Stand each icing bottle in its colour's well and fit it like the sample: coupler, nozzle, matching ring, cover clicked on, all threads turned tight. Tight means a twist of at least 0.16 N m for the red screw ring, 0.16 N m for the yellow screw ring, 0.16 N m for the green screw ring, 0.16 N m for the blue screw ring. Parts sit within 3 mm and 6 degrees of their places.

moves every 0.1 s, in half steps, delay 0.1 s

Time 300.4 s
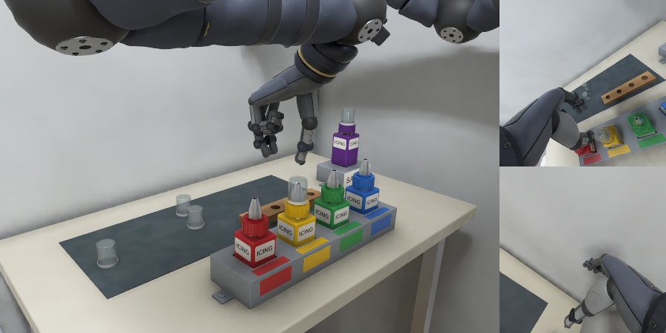C520 R509513489500600500430500571096t515488623i521606624m504606625r487607622l472604602e598501459 L512546403500600500575500434042t515482624i524425625m507425625r490459562l478460557e469495335

L405542562500468500500r500500502
L409558561501468501500r500500502l501500501
L416570557501470501500r500500502
L421576553501470501500e525528529
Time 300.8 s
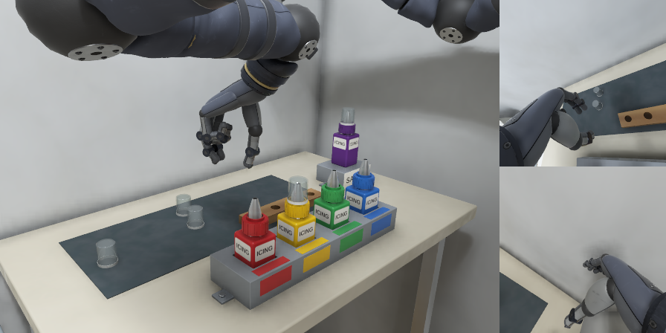C520 R509513489500600500430500571096t515488623i521606624m504606625r487607622l472604602e598501459 L492556417500600499589500454042t515482624i524425625m507425625r490459564l479460558e470496337

L431578546501472501500l500501501e529528533
L445578538501478501500r500501501e531532534
L465566524501486501500
L481548512501492501500
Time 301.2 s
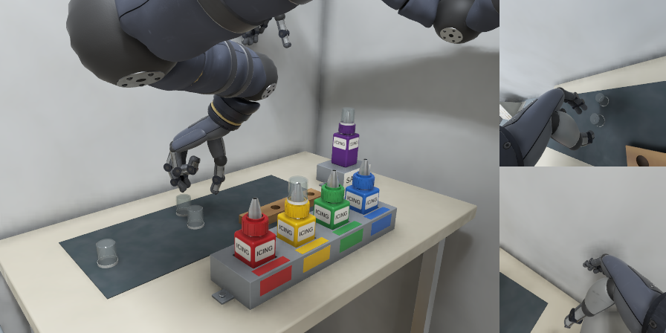C520 R509514489500600500430500571096t515488623i521606624m504606625r487607622l472604602e598501459 L478572426500600499596499471042t515482624i524425625m507425625r490460566l479461560e476502344

L494530505
L499516501
hold
hold
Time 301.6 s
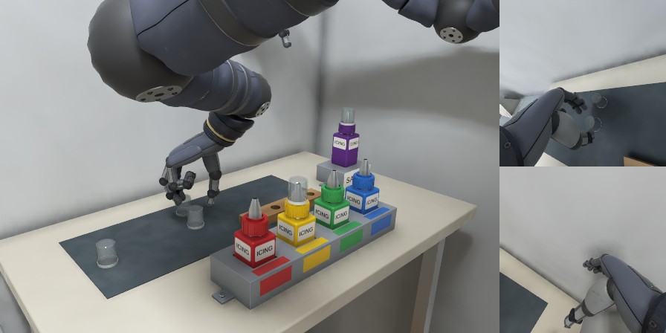C520 R509513489500600500430500571096t515488623i521606624m504606625r487607622l472604602e598501459 L476578427500600500596500473042t515482624i524425625m507425625r490460566l478461560e479506346

hold
L501514499t500495500i500505500m500505500
L501528499
L500530500i500505500m500505500
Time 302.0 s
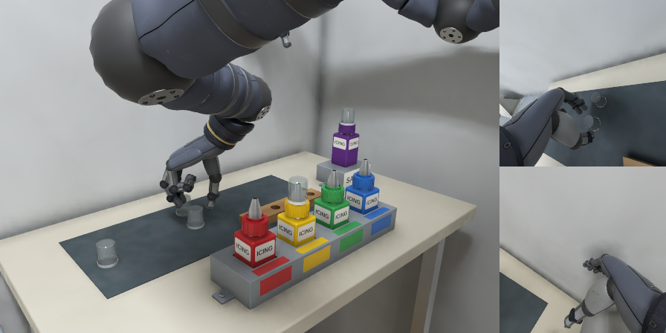C520 R509514489500600500430500571096t515488623i521606624m504606625r487607622l472604602e598501459 L476580427500600500596500473038t515480624i524427625m507427625r490460566l478461560e479506346

L500522500t500496500i500505500m500505500
L500514500t500496500i500505500m500505500
Li500505500m500505500
Lt500496500i500505500m500505500
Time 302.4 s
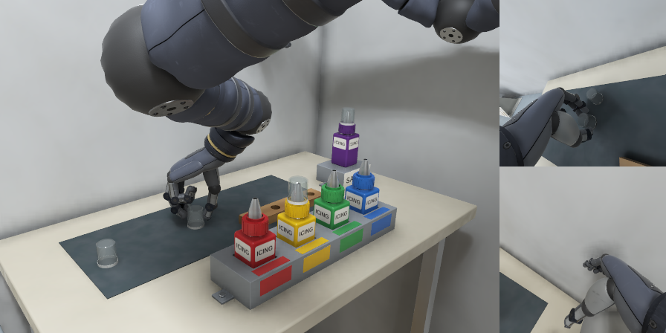C520 R509514489500600500430500571096t515488623i521606624m504606625r487607622l472604602e598501459 L476585427500600500596500473027t515475624i524433625m507433625r490460566l478461560e481509346

Lt500501500i500501500m500505500
Lt500495499i500502499m500502499
Lt501489497i499504498m500503498r500500497l501499498
Lt501485497i499505499
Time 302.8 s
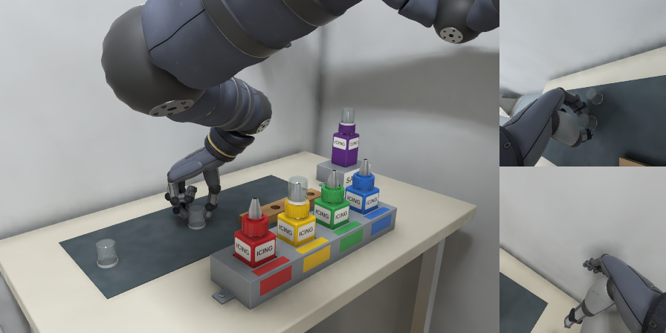C520 R509514489500600500430500571096t515488623i521606624m504606625r487607622l472604602e598501459 L476584427500600500596500473025t515475624i524435625m507436626r490460566l478461560e481509346

L500496500t501490497i499504499r500500497l501499497
L501478499t500490498i499505499m499505498r500500497l501500497
L506456497500502500500i499507498r500500497e482476495
L524426494500508500500r500500497l500500498e472462491
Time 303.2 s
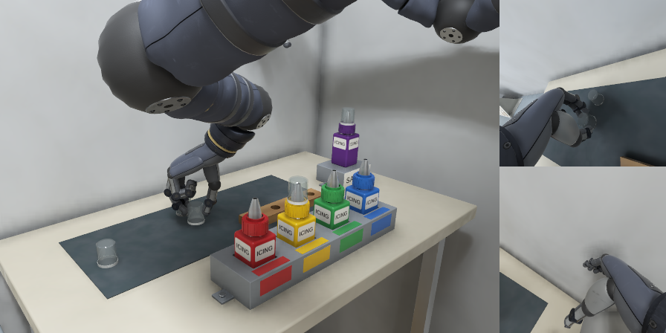C520 R509514489500600500430500571096t515488623i521606624m504606625r487607622l472604602e598501459 L477581427500600500596500473023t515473624i524435625m506435625r490460562l479460556e480508346

L547404489500516500500r500500497l500500498e471458486
L570404481500524500500t501488497l500500498e475464485
L590414476499528499500t501487497m500506498r500499497l500499498e482468492
L606430472499528499500t501486496i499507498l500499498e491478503
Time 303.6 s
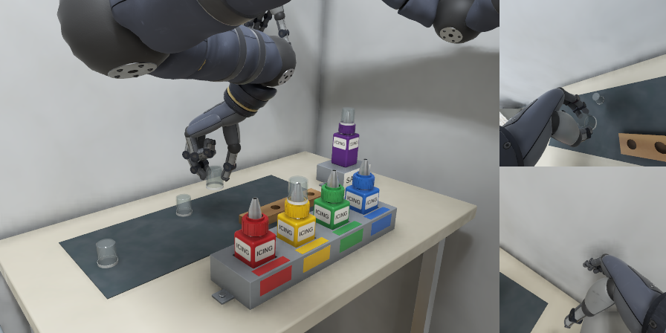C520 R509514489500600500430500571096t515488623i521606624m504606625r487607622l472604602e598501459 L488562424500600500592501460023t515473624i524435625m506436625r490460559l479460554e474500343

L613442471500528500500e501482516
L620456470497530500500r500499499l500499499
L620466470497530500500t501487497l500499499
L617478470499528499500
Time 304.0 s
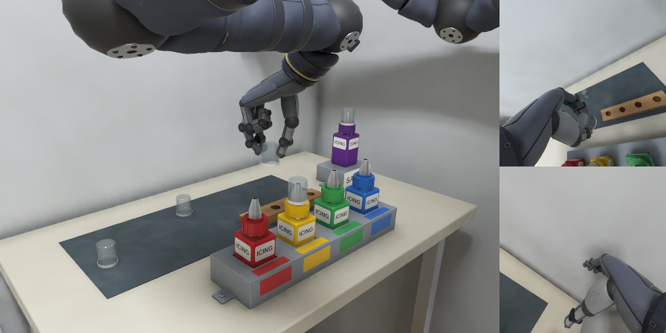C520 R509514489500600500430500571096t515488623i521606624m504606625r487607622l472604602e598501459 L513550418499600500581501441023t515473624i524435625m506436625r490459557l478459552e474496346

L606488472499524499500r499499499e528508539
L580498480500516500500e526508533
L553506486500510500500e522510523
L529510492
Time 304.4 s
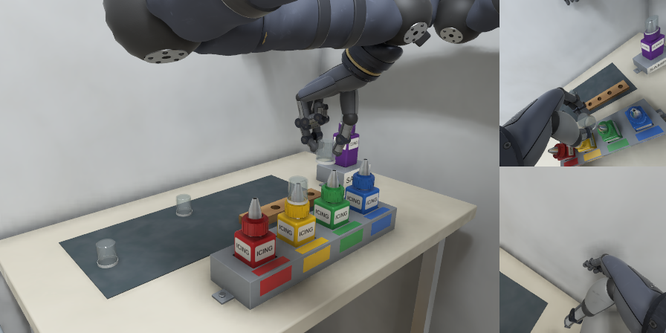C520 R509513489500600500430500571096t515488623i521606624m504606625r487607622l472604602e598501459 L533548412499600500571501430023t515473624i524435625m506436625r490458556l478458551e480498354

L510508496
L501506499
hold
L500500500
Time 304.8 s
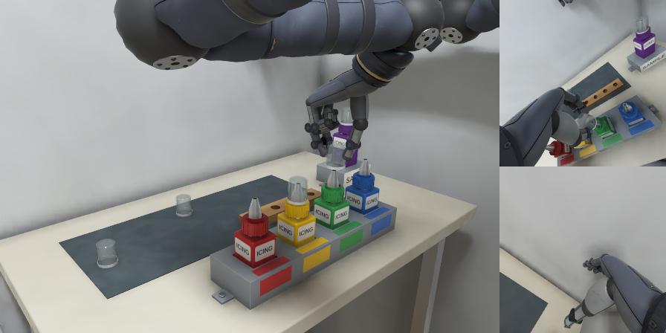C520 R509514489500600500430500571096t515488623i521606624m504606625r487607622l472604602e598501459 L535550412500600500570500429023t515473624i524435625m506436625r490458556l478458551e482500355

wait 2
L499502501
L498504504
L500512503
L500518500
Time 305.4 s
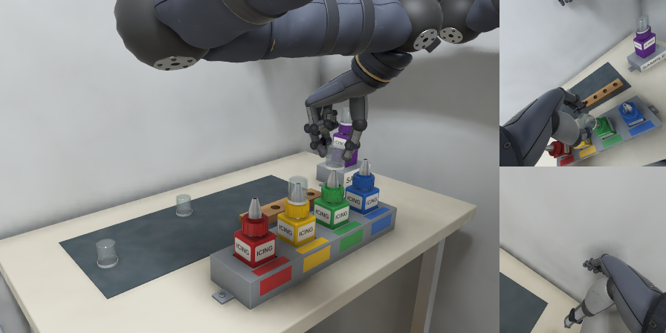C520 R509514489500600500430500571096t515488623i521606624m504606625r487607622l472604602e598501459 L535550412500600500570500429023t515473624i524435625m506436625r490458556l478458551e482500355

L500524500
L500526500
L501524499
L501520499
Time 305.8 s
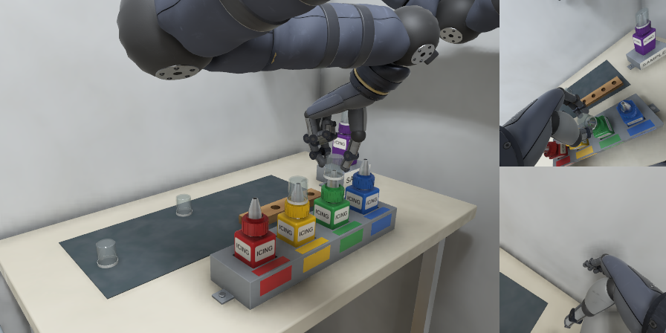C520 R509514489500600500430500571096t515488623i521606624m504606625r487607622l472604602e598501459 L535555412500600500570500429023t515473624i524435625m506436625r490458556l478458551e483503354

L500516500
L499512499
hold
L500502500
